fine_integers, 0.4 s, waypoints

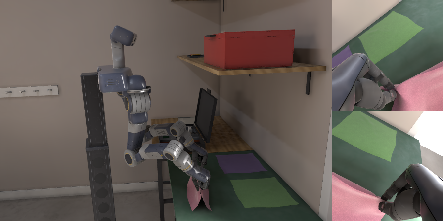R 313 -385 96, 6 15 -99, 93 -37 0, 0, tips 15 35 125, 17 49 125, 6 44 68, -10 42 60, -22 40 55. L 381 -214 97, -7 -15 -99, -93 37 0, 0, tips 15 -37 125, 17 -51 126, 6 -45 63, -10 -43 57, -22 -42 51. Base. Camera -85 -1339 721, 25 94 -25, 96 -26 -4
31326,-38481,9650,-25163,-17120,-2049,0,1488,3528,12529,1690,4949,12500,630,4385,6758,-1003,4152,6008,-2172,4045,5453,38123,-21407,9670,16763,-24851,1372,0,1471,-3721,12493,1744,-5091,12550,619,-4502,6346,-989,-4262,5656,-2190,-4188,5145,0,0,0

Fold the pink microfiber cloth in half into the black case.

31309,-38552,13848,-25056,-17231,-2038,0,1501,4379,12308,1780,4261,12308,631,4439,6766,-1028,4129,5926,-2083,4036,5394,37962,-21301,13863,16992,-24704,1369,0,1620,-4725,12177,1849,-4195,12276,622,-4481,6324,-1047,-4230,5620,-2111,-4156,5149,-1,-2,-3
